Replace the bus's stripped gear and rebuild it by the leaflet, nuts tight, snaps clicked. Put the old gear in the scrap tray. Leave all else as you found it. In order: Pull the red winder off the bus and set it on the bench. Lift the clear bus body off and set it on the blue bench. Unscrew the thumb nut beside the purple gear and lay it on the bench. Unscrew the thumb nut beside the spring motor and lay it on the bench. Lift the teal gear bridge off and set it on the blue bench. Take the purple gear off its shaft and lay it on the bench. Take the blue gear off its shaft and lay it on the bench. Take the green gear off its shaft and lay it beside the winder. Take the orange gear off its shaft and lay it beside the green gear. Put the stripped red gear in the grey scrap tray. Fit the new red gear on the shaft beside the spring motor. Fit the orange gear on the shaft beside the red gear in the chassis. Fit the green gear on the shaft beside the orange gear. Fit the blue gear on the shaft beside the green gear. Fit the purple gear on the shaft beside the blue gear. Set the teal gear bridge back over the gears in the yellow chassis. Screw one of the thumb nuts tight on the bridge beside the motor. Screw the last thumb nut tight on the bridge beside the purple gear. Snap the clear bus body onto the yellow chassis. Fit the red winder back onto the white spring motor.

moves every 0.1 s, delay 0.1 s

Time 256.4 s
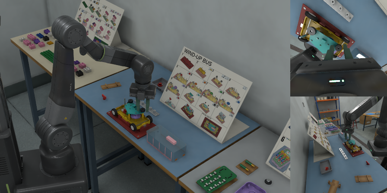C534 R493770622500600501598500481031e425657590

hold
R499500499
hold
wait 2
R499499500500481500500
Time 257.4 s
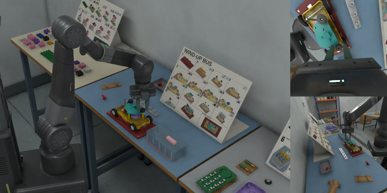C534 R493770622500600500593500537029e425657590

R500500500500443500500
R499500500500444500500
R499499500501444500500
R499499499501444500500
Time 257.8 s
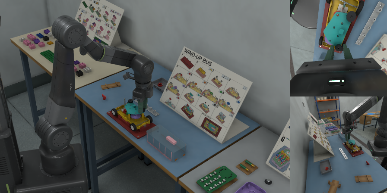C534 R493770622500600500535500594029e425657590

R500499499500444500500
R500500499500443500500
R500500500500443500500
R500500499500444500500
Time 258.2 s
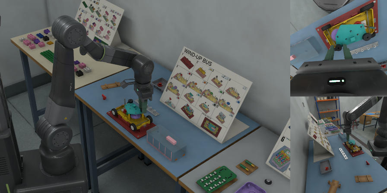C534 R493770622499600500454500589029e425657590

R499499500500444500500
R499499500501444500500
R499500499501444500500
R500500499500444499500
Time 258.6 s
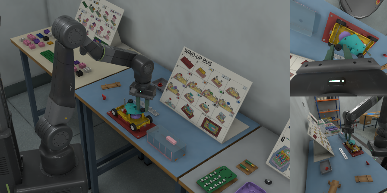C534 R493770622499600500403499526029e425657590

R500500499500444499500
R500499500500443500500
R499499500500443500500
R499499500500444500500
